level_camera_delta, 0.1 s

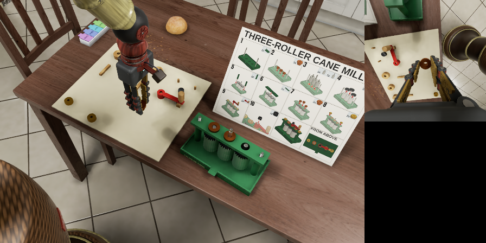R -112 736 585, -1 100 1, -58 0 -82, 31. Camera 898, 1 82 57, 100 -1 0

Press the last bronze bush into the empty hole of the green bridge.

R551480478499500499493
